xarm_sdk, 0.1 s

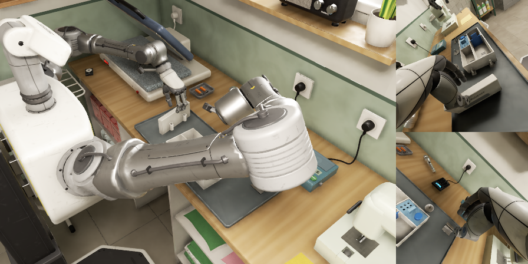R 525 -239 238, 1 0 -100, 98 17 1, 32, tips 15 27 134, 25 74 135, 7 75 135, -11 44 71. L 553 193 107, -1 -1 -100, -17 98 -1, 34, tips 15 -26 134, 26 -76 135, 6 -76 135, -11 -43 71. Camera -45 -727 938, 46 59 -66, 78 -62 -1
right.set_servo_cartesian([525.1, -238.5, 238.0, 179.4, 0.0, 99.9])
right.set_gripper_position(258)
right.move_thumb(14.7, 26.8, 134.0)
right.move_index(25.3, 74.4, 135.4)
right.move_middle(6.7, 74.6, 135.1)
right.move_ring(-11.1, 43.6, 71.1)
left.set_servo_cartesian([552.9, 192.9, 107.3, -179.6, -0.4, -170.0])
left.set_gripper_position(281)
left.move_thumb(14.5, -25.8, 133.8)
left.move_index(25.6, -76.3, 135.3)
left.move_middle(6.4, -76.2, 134.9)
left.move_ring(-10.7, -43.5, 71.2)

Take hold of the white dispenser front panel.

right.set_servo_cartesian([525.4, -239.7, 238.6, 179.8, -0.5, 100.3])
right.set_gripper_position(261)
right.move_thumb(14.5, 26.2, 134.4)
right.move_middle(6.9, 75.2, 135.8)
right.move_ring(-11.1, 43.7, 71.0)
left.set_servo_cartesian([553.5, 193.2, 104.1, -179.7, -0.4, -169.9])
left.set_gripper_position(283)
left.move_thumb(14.2, -26.1, 133.9)
left.move_index(25.6, -76.6, 135.2)
left.move_middle(6.4, -76.4, 134.8)
left.move_ring(-10.0, -43.5, 71.2)
